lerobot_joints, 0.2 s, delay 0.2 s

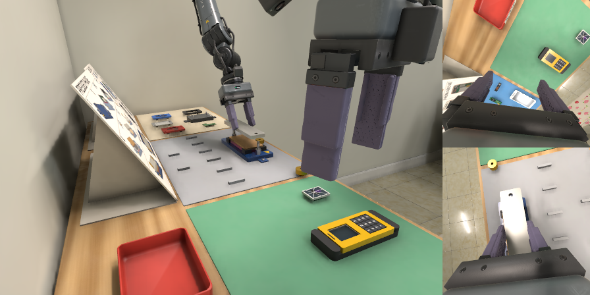R joints 57 53 -123 106 -10 -12 -137, 288 -171 83, 10 49 -87, 98 -20 0, 45. L joints 21 1 13 83 -5 -101 93, 548 327 216, 5 -3 -100, -98 -18 -4, 94. Torso joints 637. Base. Camera 776 464 311, -50 -79 -35, -83 55 -5
{"right_j1.pos": 56.7, "right_j2.pos": 53.2, "right_j3.pos": -122.6, "right_j4.pos": 105.8, "right_j5.pos": -9.9, "right_j6.pos": -12.3, "right_j7.pos": -136.8, "right_grip.pos": 48, "left_j1.pos": 20.7, "left_j2.pos": 1.2, "left_j3.pos": 12.8, "left_j4.pos": 82.9, "left_j5.pos": -5.0, "left_j6.pos": -101.3, "left_j7.pos": 92.5, "left_grip.pos": 100, "t1.pos": 637.1, "forward.pos": 0.0, "left.pos": 0.0, "turn_left.pos": 0.0}

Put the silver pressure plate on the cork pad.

{"right_j1.pos": 55.1, "right_j2.pos": 52.5, "right_j3.pos": -122.9, "right_j4.pos": 104.7, "right_j5.pos": -8.4, "right_j6.pos": -12.4, "right_j7.pos": -137.7, "right_grip.pos": 38, "left_j1.pos": 20.7, "left_j2.pos": 1.2, "left_j3.pos": 12.8, "left_j4.pos": 82.9, "left_j5.pos": -5.0, "left_j6.pos": -101.3, "left_j7.pos": 92.5, "left_grip.pos": 100, "t1.pos": 637.2, "forward.pos": 0.0, "left.pos": 0.0, "turn_left.pos": 0.0}
